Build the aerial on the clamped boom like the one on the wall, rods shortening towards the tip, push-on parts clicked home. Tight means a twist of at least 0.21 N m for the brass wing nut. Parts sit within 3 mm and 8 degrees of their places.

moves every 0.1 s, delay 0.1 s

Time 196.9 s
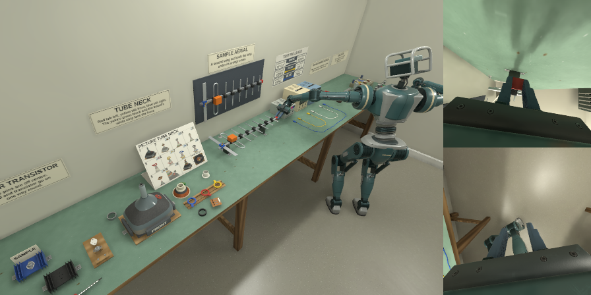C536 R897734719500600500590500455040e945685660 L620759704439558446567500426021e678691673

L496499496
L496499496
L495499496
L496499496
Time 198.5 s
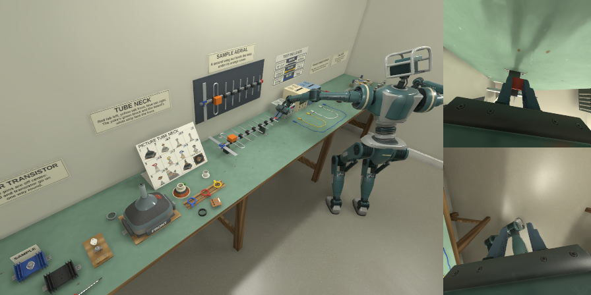C536 R897734719500600500590500456040e945685660 L618760701440559446567500426021e678690672

hold
hold
L500499499499499502500
L502499501
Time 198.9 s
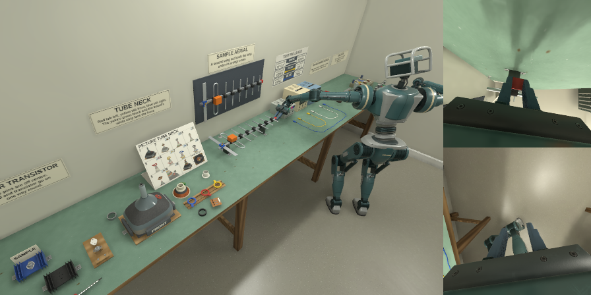C536 R897734719500600500590500456040e945685660 L618760701440559446567500426021e678690672

L503499501
hold
hold
L503499502
hold
L504499503
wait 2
L501499500
hold
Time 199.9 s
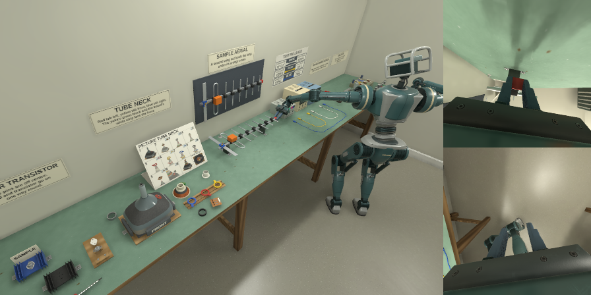C536 R897734719500600500590500455040e945685660 L618759701439557445568500426021e678691673

hold
hold
L500500500
hold
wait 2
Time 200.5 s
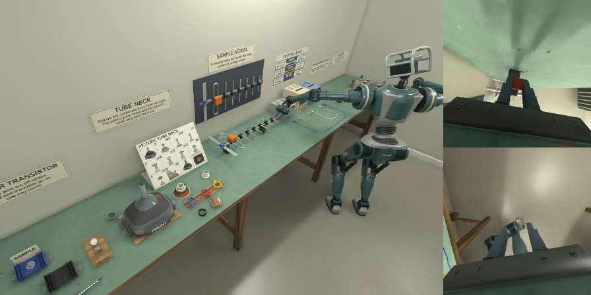C536 R897734719500600500590500455040e945685660 L618759701439557445568500426021e678691673

L500500500500500500515
hold
hold
hold
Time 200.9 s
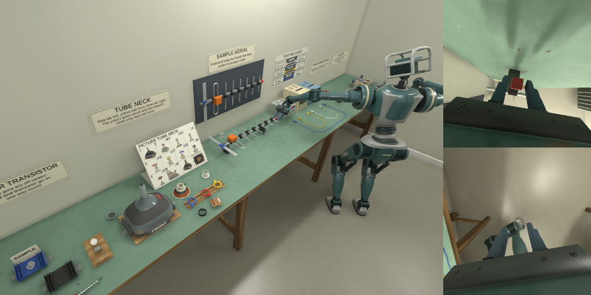C536 R897734719500600500590500455040e945685660 L618759701440557445568500426036e678691673

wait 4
L500501499
Le500501498
hold
Le499500497
Le499500498
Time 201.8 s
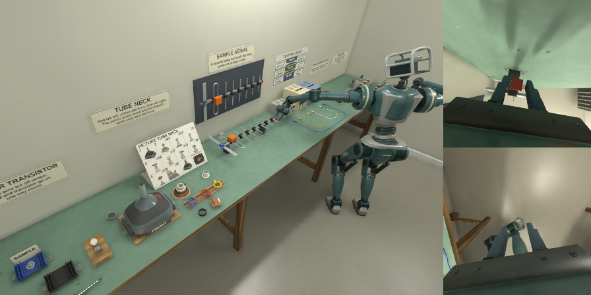C536 R897734719500600500590500455040e945685660 L618760701439557445567500426036e678691672

L500500499e500500499
Le500500499
Le500500499
L500501499e501500500
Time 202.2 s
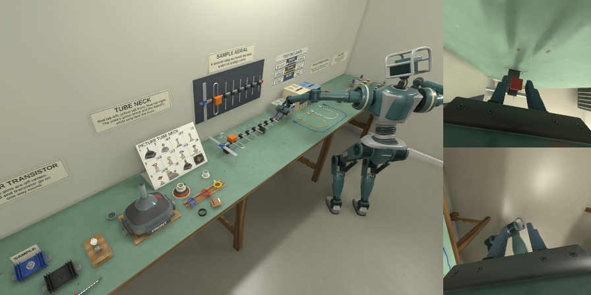C536 R897734719500600500590500455040e945685660 L618760701439557445567500426036e678691672

Le501500499
hold
L500500500500500499500
Le500500499
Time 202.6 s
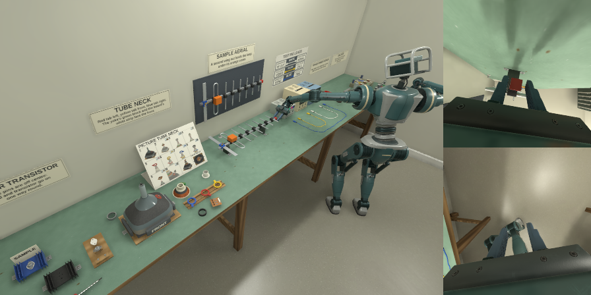C536 R897734719500600500590500455040e945685660 L618760701439557445567500426036e678691672

Le500500499
Le501500500
L500500499e501500500
L503498502e501501499
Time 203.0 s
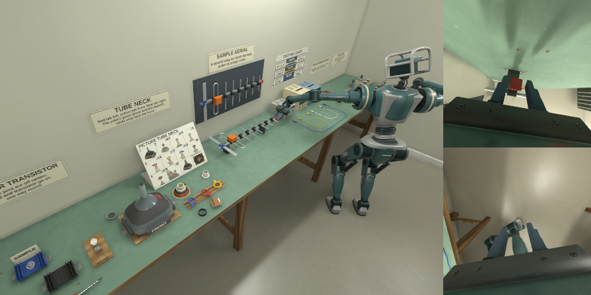C536 R897733719500600500590500455040e945685660 L618760701440558445568500426036e678691672

L511492509e501501500
L519483515e500498499
L523474514502500499500e499490495
L529471513504500496500e498485490
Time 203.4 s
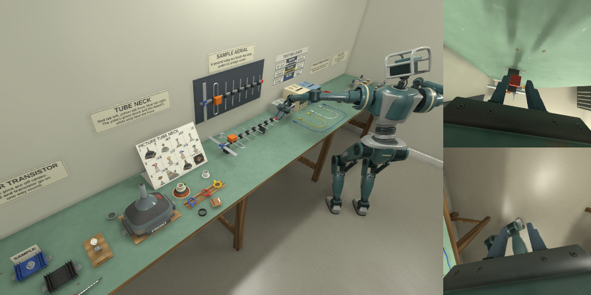C536 R897734719500600500590500455040e945685660 L622756704440558445567500426036e678691672

L541479512507500493500e498483488
L552489512508500490500
L555494511509500489500
L556495511509499489500
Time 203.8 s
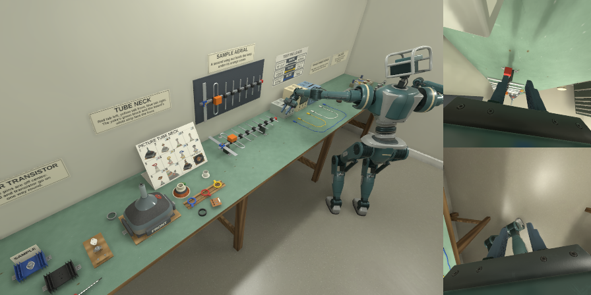C536 R897734719500600500590500455040e945684660 L638747709445567451567500426036e677685667

L557495511509499489500
Re500500499 L557495512509500489500e509444514
L557496512509500489500e512436518
L568494518511501487500e511444518
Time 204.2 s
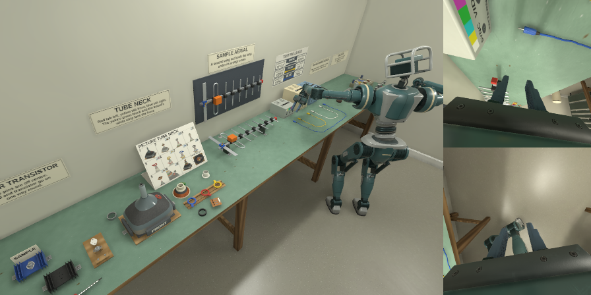C536 R897734719500600500590500455040e945684660 L659745713456580459568500426036e677681664

L589491527513502485500
L597490528514503484500
L583493520512502485500
L562494514510500487500
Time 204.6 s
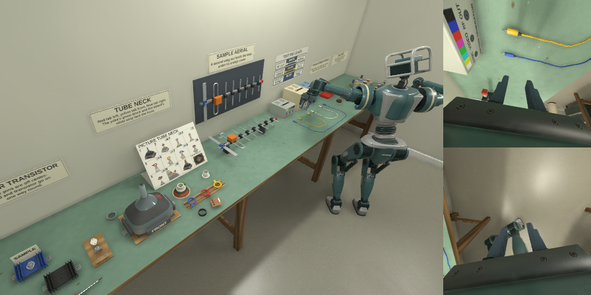C536 R897734719500600500590500455040e945684660 L684743719468590472567501426036e679668668

L557495512509500488500
L551495511509500490500e497527506
L536496508506499493500e500511508
L523497506504499495500e502494507
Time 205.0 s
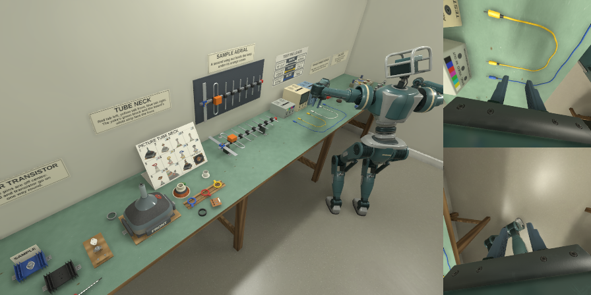C536 R897734719500600500590500455040e945684660 L708741724483597485566500425036e678678670

L518498505503500496500e504477506
L519497505503501496500e514444510
L518497505503500496500e522432512
L519497505504499496500e525442512
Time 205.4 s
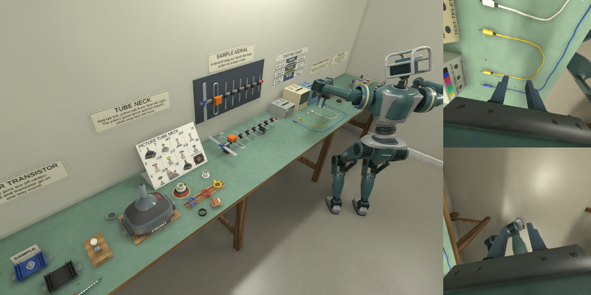C536 R897734719500600500590500455040e945685660 L718740726489599490566500425036e683659675

L528496506505499494500e531446514
L536495508507500493500e538446517
L534495508506500494500e535458515
L525496506504500495500e524476509
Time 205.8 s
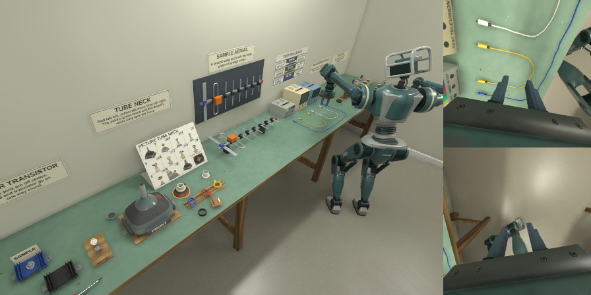C536 R897734719500600500590500455040e945684660 L731738729497600498567500426036e697638681

L512498503e511490504
Le503496500
hold
hold
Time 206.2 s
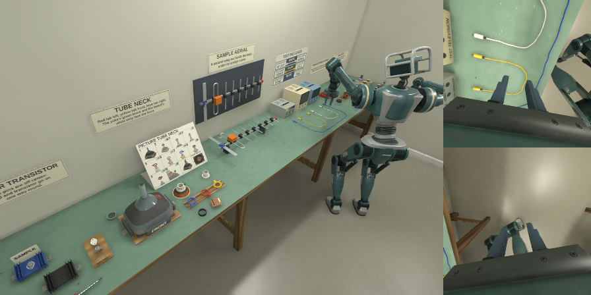C536 R897734719500600500590500455040e945685660 L735737730500600500567500426036e700636682

hold
hold
hold
hold
